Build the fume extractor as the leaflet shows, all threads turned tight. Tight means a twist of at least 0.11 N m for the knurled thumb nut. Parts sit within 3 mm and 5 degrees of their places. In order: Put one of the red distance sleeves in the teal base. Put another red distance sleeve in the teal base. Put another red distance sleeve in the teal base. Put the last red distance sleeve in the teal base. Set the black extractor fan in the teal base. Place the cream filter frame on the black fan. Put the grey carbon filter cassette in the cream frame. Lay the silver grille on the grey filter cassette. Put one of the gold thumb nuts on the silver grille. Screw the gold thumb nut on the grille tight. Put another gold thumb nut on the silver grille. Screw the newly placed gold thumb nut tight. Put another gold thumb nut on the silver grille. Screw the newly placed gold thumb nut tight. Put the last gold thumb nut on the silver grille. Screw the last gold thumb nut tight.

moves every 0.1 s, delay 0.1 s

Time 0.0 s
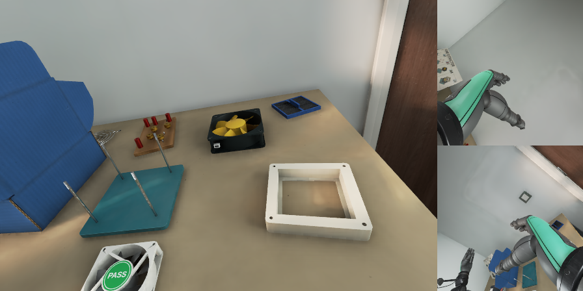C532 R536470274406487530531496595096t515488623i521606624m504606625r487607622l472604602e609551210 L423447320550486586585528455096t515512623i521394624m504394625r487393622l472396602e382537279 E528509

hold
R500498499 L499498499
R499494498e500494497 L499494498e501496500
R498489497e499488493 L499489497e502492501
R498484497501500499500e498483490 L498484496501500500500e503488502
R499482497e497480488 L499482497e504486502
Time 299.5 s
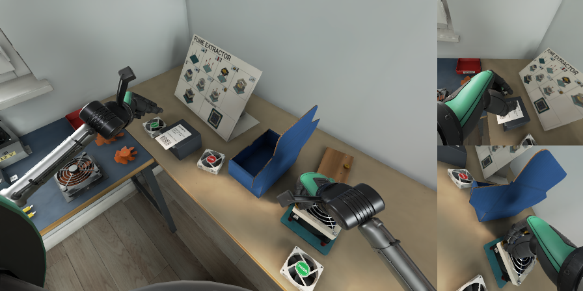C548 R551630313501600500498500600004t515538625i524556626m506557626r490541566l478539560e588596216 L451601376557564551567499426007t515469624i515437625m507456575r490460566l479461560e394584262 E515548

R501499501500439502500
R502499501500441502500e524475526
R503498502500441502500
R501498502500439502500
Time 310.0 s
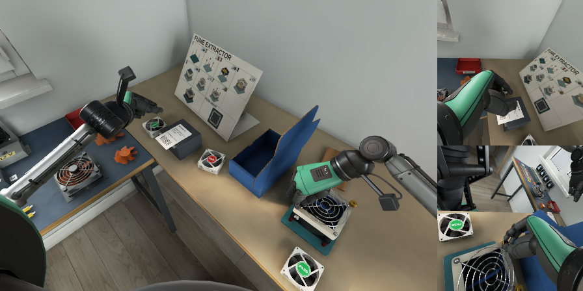C548 R552632314499600501400499506004t515537625i524556626m506555624r490541566l478539560e603581237 L451602376557564551567499426007t515469624i515437625m507456575r490460566l479461560e395584262 E515548

R500505498499561500500t500500499m501502502e497511455
R499505498499561500500i499500499m501502502e485519461
R498504497500561500500e472527468
R498504498500562501500t500501500m500503503e457535476
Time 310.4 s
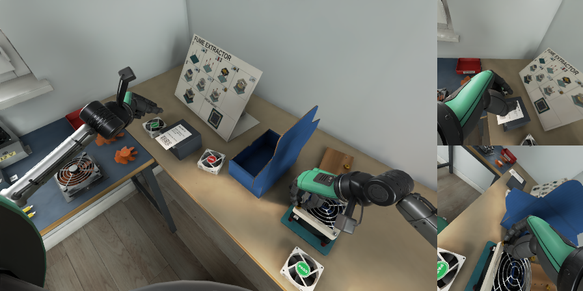C548 R551632314500600500440500580004t515537624i524556625m506555624r490541566l478539560e603586220 L451602376557564551567499426007t515469624i515437625m507456575r490460566l479461560e395584262 E515548

R499504498500563501500m500503503
R499504499499564501500i501500501
R499504499499565500500m500504503
R499505500499565500500e433522521
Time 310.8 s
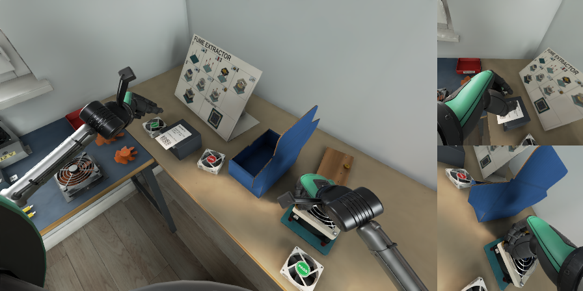C548 R551632314499600501522500598003t515538624i523557625m506555625r490541566l478539560e582600214 L451602376557564551567499426007t515469624i515437625m507456575r490460566l479461560e394584262 E515548

R499505500499564500500e448512533
R498504500500546500500e467504529
R498504499500522500500e485501514
R499504499m501504503
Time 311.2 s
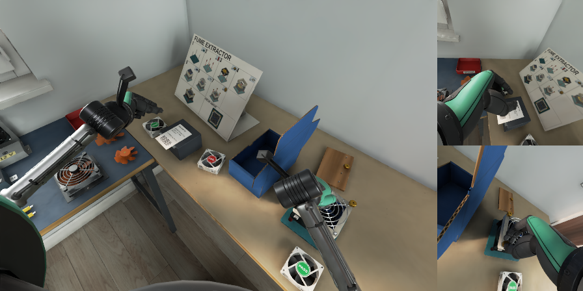C548 R551632314500600500586500551004t515538624i524556626m506556625r490541566l478539560e561605224 L451602376557564551567499426007t515469624i515437625m507456575r490460566l479461560e395584262 E515548

hold
R499504499499501501500
R499501500
R499497500500500501500
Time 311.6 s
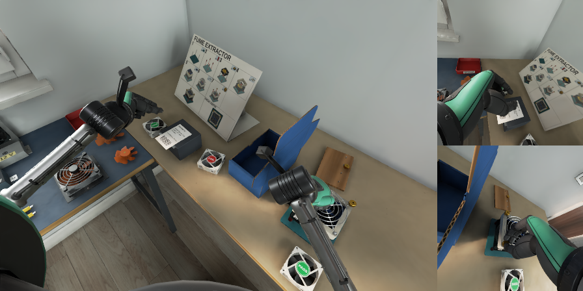C548 R551631314500600500588500547004t515538624i524556626m507557625r490541566l478539560e560605226 L451601376557564551567499426007t515469624i515437625m507456575r490460566l479461560e394584262 E515548

R500495500500483501500
R501494500501459501500m500501501
R502495499501443500500m499498498e559486473
R502497498501438500500m499497498e567477476
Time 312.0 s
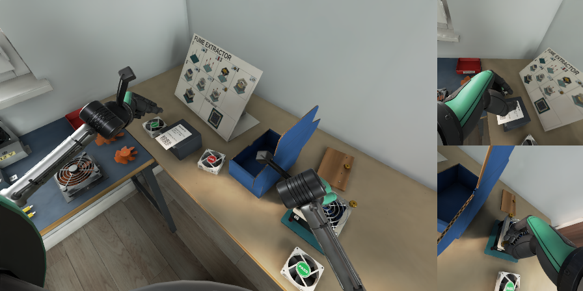C548 R551630314499600499573501568005t515538624i524556626m507560628r490541566l478539560e567605221 L451602376557564551567499426007t515469624i515437625m507456575r490460566l479461560e395584261 E515548

R501499499500437501500
R501499500500437501500m500499499
R501498501501438501500
R502498501501440501500
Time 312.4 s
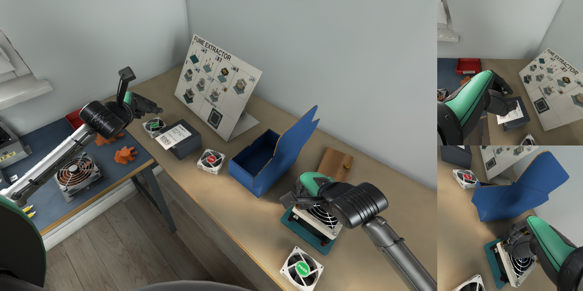C548 R551630313501600499493501600004t515538624i524556626m506557626r490541566l478539560e593594216 L451601376557564551567499426007t515469624i515437625m507456575r490460566l479461560e394584262 E515548

R502499501500441502500e529471524
R502499501500441502500
R501498502500440502500
R501499502500438501500
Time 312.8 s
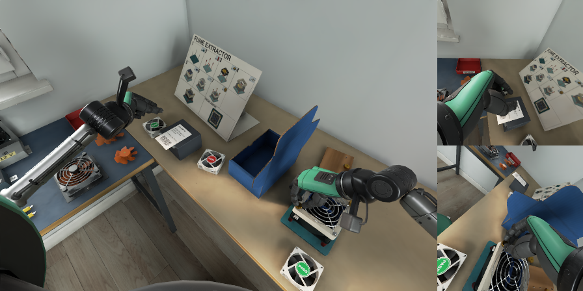C548 R551630313501600500421501561004t515538624i524556626m506557625r490541566l478539560e606582225 L451602376557564551567499426007t515469624i515437625m507456575r490460566l479461560e394584262 E515548

R500501502500437501500
R499506501499436501500
R499507501499463500500
R499506500499511500500
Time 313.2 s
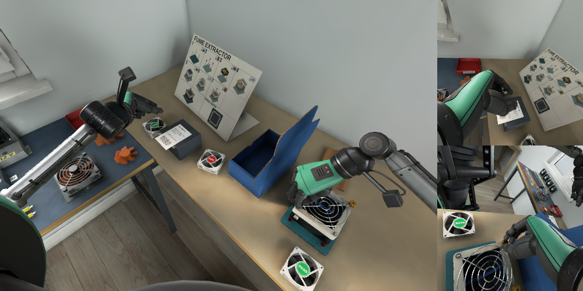C548 R552631314499600501402499478004t515538624i524556626m506557625r490541566l478539560e601580244 L451602376557564551567499426007t515469624i515437625m507456575r490460566l479461560e394584262 E515548

R501505498500547500500
R502505497500561500500
R501504498499563500500m500502502
R500504498499562500500e503508454
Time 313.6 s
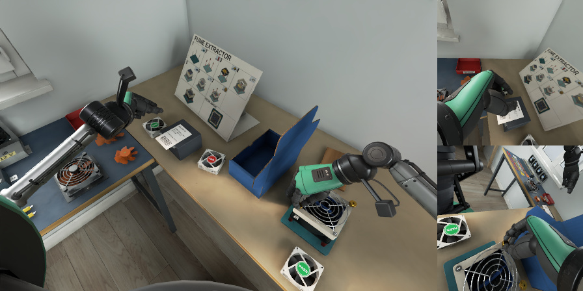C548 R551632314499600501402499519003t515538624i524556626m506556624r490541566l478539560e604581234 L451602376557564551567499426007t515469624i515437625m507456575r490460566l479461560e395584262 E515548

R499504499499561500500e486521457
R499504498500561500500i499500500m501502503e472530463
R499504498500562500500t501500500e460534472
R499504499500563501500e448537482
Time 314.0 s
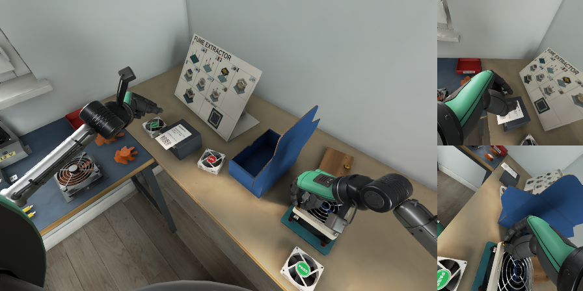C548 R551632314500600500450500587003t515537624i524556626m506555624r490541566l478539560e600588218 L451602376557564551567499426007t515469624i515437625m507456575r490460566l479461560e394584262 E515548

R499505499499564501500
R499505499499564500500i501500500
R498504499499564500500m500503503
R498503500499564501500m500504503e444514531
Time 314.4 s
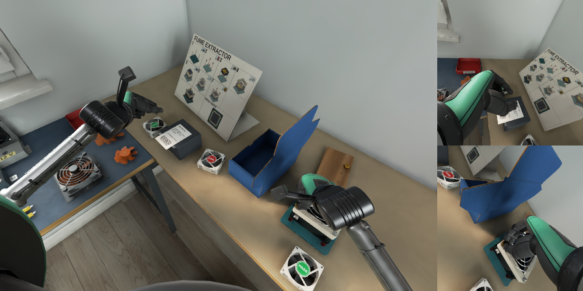C548 R551631314499600501535500594003t515537624i523556626m507555625r490541566l478539560e577602214 L451601376557564551567499426007t515469624i515437625m507456575r490460566l479461560e394584262 E515548

R498499500499546501500
R499495500499501500500e508498506
R500493499500460500500m500502501e543491484
R502494498500441500500m500500499e563482476
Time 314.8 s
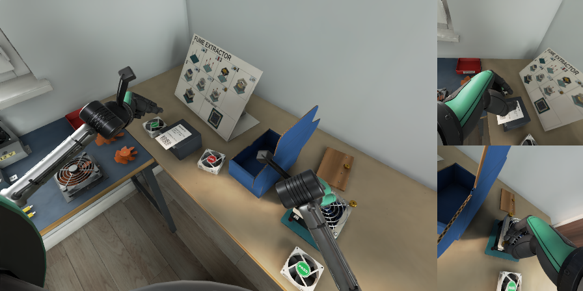C548 R551631314499600500578501563005t516537624i524556626m507558627r490541566l478539560e565605222 L451602376557564551567499426007t515469624i515437625m507456575r490460566l479461560e395584262 E515548

R502497498500437500500m500498498e566474481
R501498499501437501500t499500500
R500499500501437501500
R501499501500439501500
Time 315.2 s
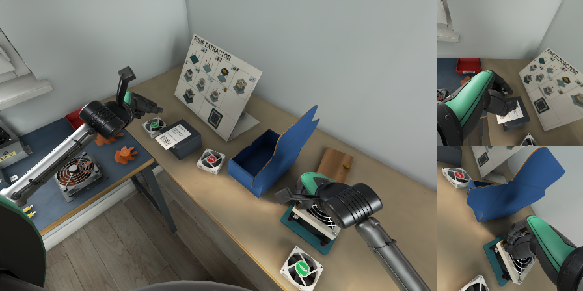C548 R551630313500600499503501600004t515537624i524556626m507557626r490541566l478539560e589596215 L451601376557564551567500426007t515469624i515437625m507456575r490460566l479461560e394584262 E515548

R502499501500440501500
R503498502500441502500e520478529
R502498502500440502500
R500498502500439502500
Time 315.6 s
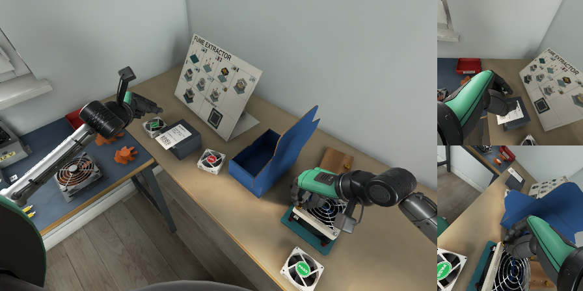C548 R551630313501600499426501568004t515537624i524556626m507557626r490541566l478539560e605583223 L451602376557564551567499426007t515469624i515437625m507456575r490460566l479461560e394584262 E515548

R500500502500437501500
R499504502500436501500
R499507501500448501500
R499507500499491500500
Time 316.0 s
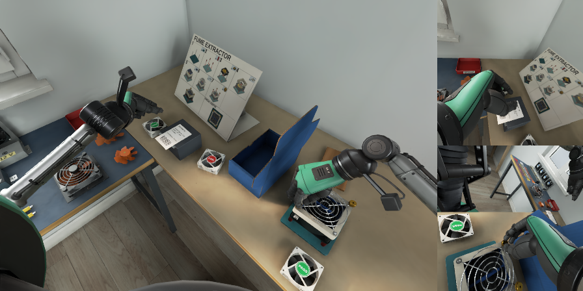C548 R552630314500600501401500487004t515537624i524556626m507557626r490541566l478539560e601581242 L451602376557564551567499426007t515469624i515437625m507456575r490460566l479461560e394584262 E515548

R500506499499535500500
R501505498499558500500
R502504498500563500500
R501504498499563500500t501500500m500502502
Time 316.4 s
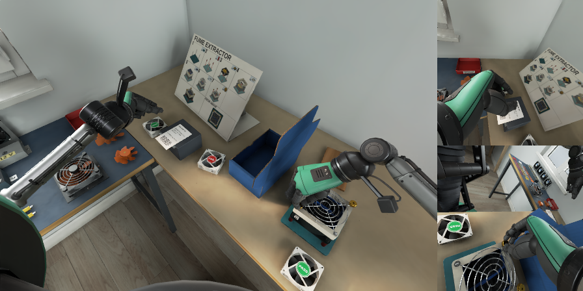C548 R551632314499600501401499510003t514537624i524556626m506555624r490541566l478539560e603582236 L451602376557564551567499426007t515469624i515437625m507456575r490460566l479461560e395584262 E515548

R500505498499562500500e496512456
R499505498499561500500e481522462
R499504498500561500500m500502502e467530470
R499504498500562501500m500503503e454535479
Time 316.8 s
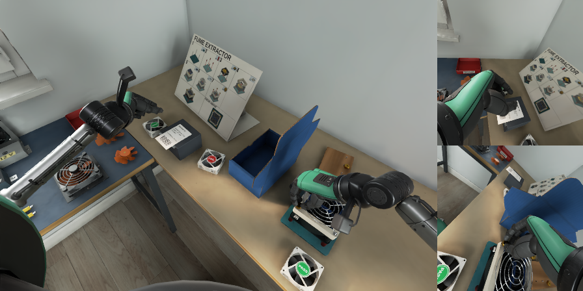C548 R551632314500600500443500582003t515537624i524556626m506555624r490541566l478539560e602586219 L451602376557564551567499426007t515469624i515437625m507456575r490460566l479461560e395584262 E515548

R499504499500563501500m500503503
R499504499499564500500
R499504500499565500500m500504503
R499504500499565501500e435520524
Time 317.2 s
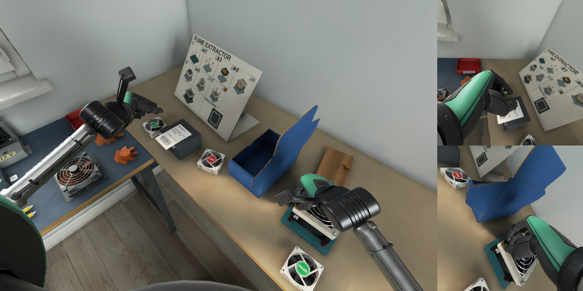C548 R551632314500600501526500597003t515537624i524556626m506555625r490541566l478539560e581600214 L451602376557564551567499426007t515469624i515437625m507456575r490460566l479461560e394584262 E515548

R498504500499562501500e445511531
R498504500500542500500m501505503
hold
R499504499499504500500
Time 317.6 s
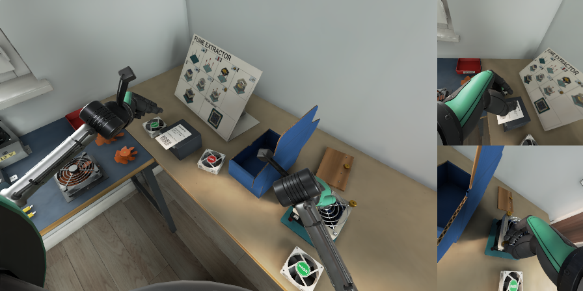C548 R551632314499600501587500549004t515537624i524556626m506556625r490541566l478539560e559606224 L451602376557564551567499426007t515469624i515437625m507456575r490460566l479461560e395584262 E515548

hold
hold
R499500500
R499495499500497501500
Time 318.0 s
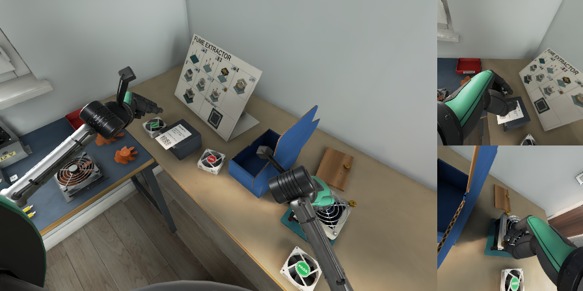C548 R551632314500600500588500547004t515537624i524556626m506556625r490541566l478539560e558606225 L451602376557564551567499426007t515469624i515437625m507456575r490460566l479461560e394584262 E515548

R500494500500476501500
R501494500501453501500m500500499
R502496499501440500500m500497498e563485472
R502498498501437500500e569476478
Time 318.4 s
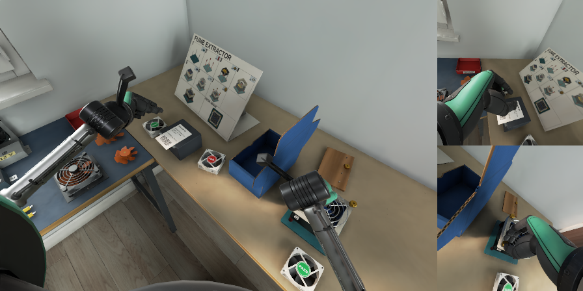C548 R551630314499600499569501573006t515537624i524556626m507560627r490541566l478539560e567605220 L451602376557564551567499426007t515469624i515437625m507456575r490460566l479461560e395584262 E515548

R501499499500437501500
R501499500500437501500
R501498500501437501500
R502498500501438502500
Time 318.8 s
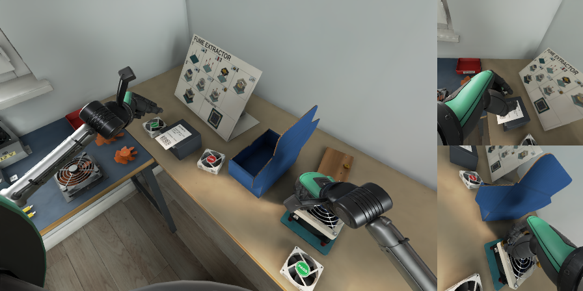C548 R551630313501600499487501599004t515537624i524556626m507557626r490541566l478539560e593594215 L451601376557564551567499426007t515469624i515437625m507456575r490460566l479461560e394584262 E515548

R502498501500439502500e525475528
R502499502500440501500
R501499502500439501500
R501499502500438501500
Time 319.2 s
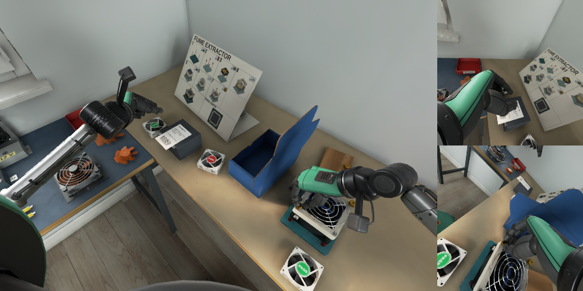C548 R551630313501600500416501554004t515537624i524556626m507557626r490541566l478539560e605583225 L451602376557564551567499426007t515469624i515437625m507456575r490460566l479461560e394584262 E515548

R499503502499437501500
R499507502499442501500
R499507501499481501500
R500506500500528500500
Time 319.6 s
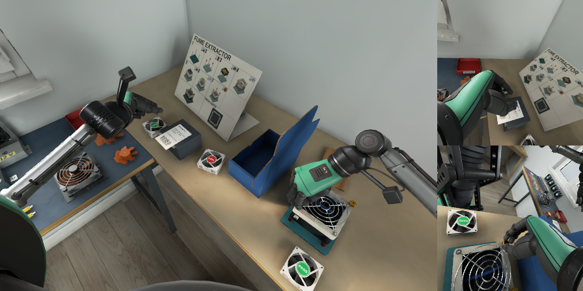C548 R552631313499600501404500472004t515537624i524556626m507557626r490541566l478539560e599581245 L451602376557564551567499426007t515469624i515437625m507456575r490460566l479461560e394584262 E515548

R501505498500556499500
R502504497500563500500m499502502
R502504498499563501500
R501504499499562501500e501507456
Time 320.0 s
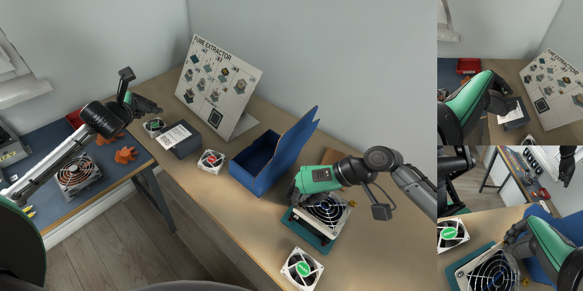C548 R551632314500600501404500528004t515537624i524556626m506556624r490541566l478539560e604582232 L451601376557564551567499426007t515469624i515437625m507456575r490460566l479461560e395584262 E515548

R500505499499561500500e489515463
R499504499500560500500e474525470
R500504499500561500500m501502502
R500504499499563500500
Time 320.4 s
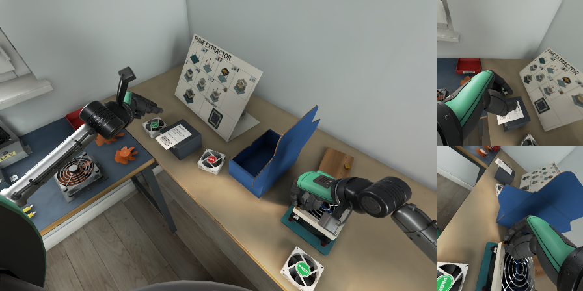C548 R551632314500600500458499591004t515537624i524556626m506555624r490541566l478539560e601588217 L451602376557564551567499426007t515469624i515437625m507456575r490460566l479461560e395584262 E515548

R500504499499565500500m501502502
R500504499499565500500
R500504499499565500500e434523520
R501502499499563501500m499500502e449513533
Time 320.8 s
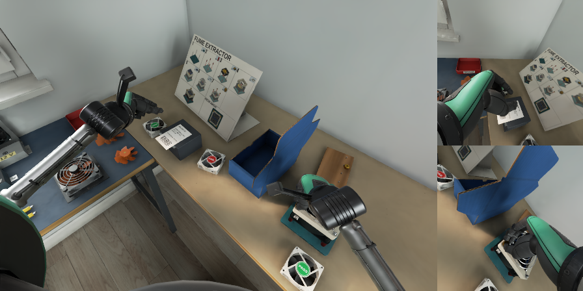C548 R551632314500600501543500590005t515537624i524556626m507558625r490541566l478539560e576602216 L451602376557564551567499426007t515469624i515437625m507456575r490460566l479461560e395584262 E515548

R501498498499529500500m499499501
R501494498499481500500m499497500
R502492498500449500500
R502494498501439500500m500497499
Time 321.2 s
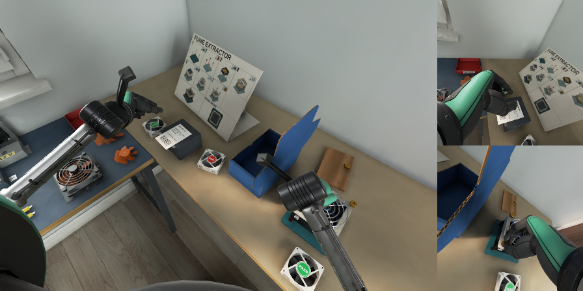C549 R551631313499600499573501569005t515537624i524556626m506559627r490541566l478539560e568604221 L451602376557564551567499426007t515469624i515437625m507456575r490460566l479461560e395584261 E515548

R500498498501437500500m500499499
R500499500500437501500m500500499
R501499501500438501500
R502498502500439502500
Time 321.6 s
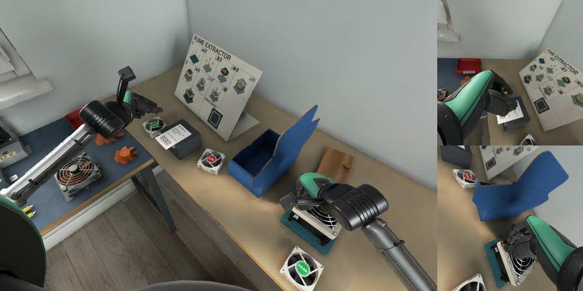C548 R551630313501600499493501600004t515537624i524556626m506556626r490541566l478539560e592594215 L451601376557564551567499426007t515469624i515437625m507456575r490460566l479461560e394584262 E515548

R502498501500441502500e529471524
R503498502500441502500
R501499502500440502500
R500499502500438501500
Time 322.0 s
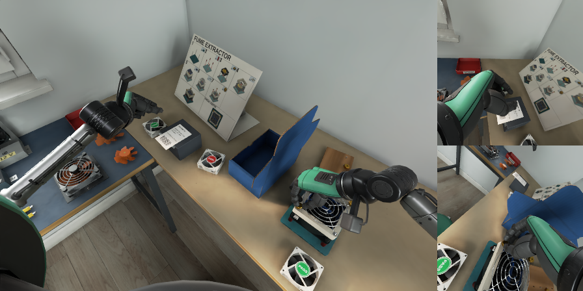C548 R551630313501600499421501561004t515537624i524556626m506556626r490541566l478539560e605582224 L451602376557564551567499426007t515469624i515437625m507456575r490460566l479461560e394584262 E515548

R499501502500437501500
R499506502500437501500
R499508501
R499506500499510500500
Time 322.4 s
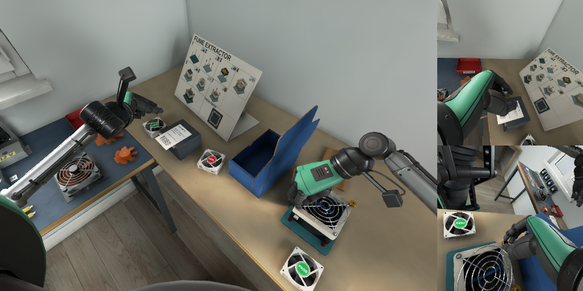C548 R552631313499600501402500478004t515537624i524556626m506556626r490541566l478539560e601581244 L451602376557564551567499426007t515469624i515437625m507456575r490460566l479461560e394584262 E515548

R501505498499548500500
R502505498500562500500
R502504499500563500500
R501505500499562500500e503507454
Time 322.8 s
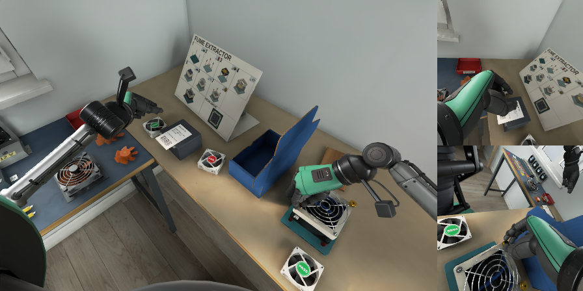C548 R551632314499600501402499519004t515537624i524556626m506556624r490541566l478539560e604582234 L451602376557564551567499426007t515469624i515437625m507456575r490460566l479461560e395584262 E515548

R501505500499561500500m500500501e490516459
R502505500499561500500e477525466
R503505500499562500500e464532474
R502504501500563500500m499497500e449537483
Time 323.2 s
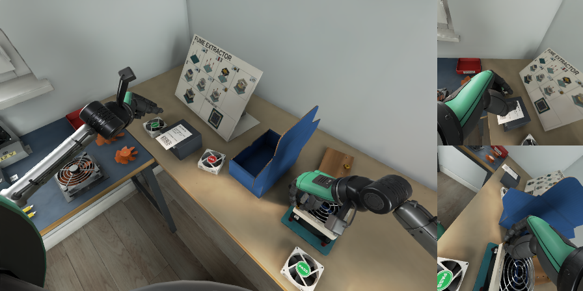C548 R551632313499600500450500586005t515537624i524556626m507559626r490541566l478539560e602587218 L451602376557564551567499426007t515469624i515437625m507456575r490460566l479461560e395584262 E515548

R501502500500564500500e437538493
R500502500500565499500m500496499
R499502500499565499500i499500500m500496499
R499502500499565499500m500496499e442516531
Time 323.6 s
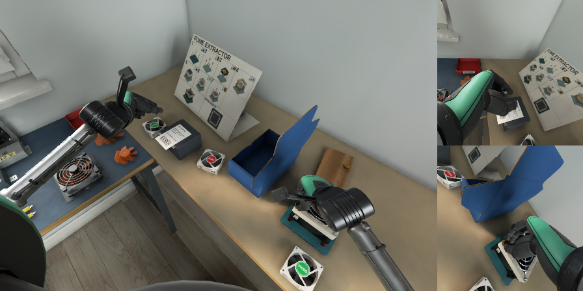C548 R551632314499600500534500594005t514537624i524556625m506559627r490541566l478539560e578601214 L451601376557564551567499426007t515469624i515437625m507456575r490460566l479461560e394584262 E515548

R499502501500556499500m500495499e460506534
R500502500500533499500i500501500m500494498
Rm500494497
Rt502501500
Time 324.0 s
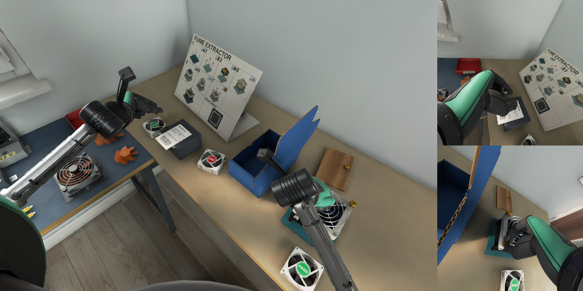C548 R551632314499600500588500548005t514536624i523555625m507558627r490541566l478539560e561605224 L451602376557564551567499426007t515469624i515437625m507456575r490460566l479461560e395584262 E515548

Rm499494496
R498500500t502502500i500501500
R498496500m499494497
R499493500500492500500m500493497
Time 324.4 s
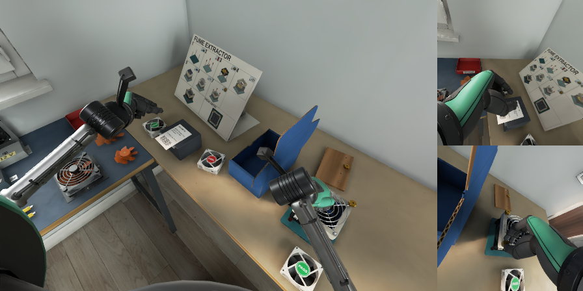C548 R551632314500600500588500547005t515537624i524556625m506558626r490541566l478539560e560606225 L451602376557564551567499426007t515469624i515437625m507456575r490460566l479461560e394584262 E515548

R500492500500469500500
R500494499500448500500t499500500m500497499e553490475
R501496498501439501500t499499500m500503501e565481474
R501498498501437501500i500499500m500505502e567472480
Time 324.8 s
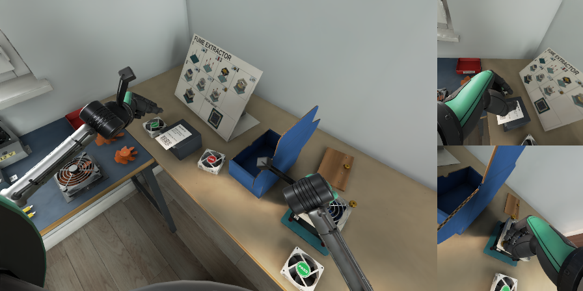C548 R551630314500600499564501577001t516538624i523557625m506552623r490541566l478539560e571604220 L451602376557564551567499426007t515469624i515437625m507456575r490460566l479461560e395584262 E515548

R501499500500437501500
R501499501500438501500
R502499501500439501500
R502498501501440502500
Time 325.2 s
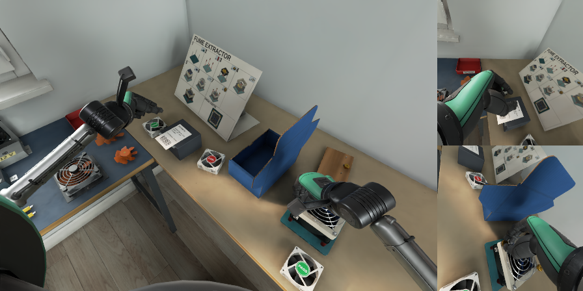C548 R551630313501600499480501598004t515537624i523556625m506556625r490541566l478539560e596591216 L451601376557564551567499426007t515469624i515437625m507456575r490460566l479461560e394584262 E515548

R502498501500441502500e520478528
R502498502500441502500
R501499502500439502500
R500500502500437501500
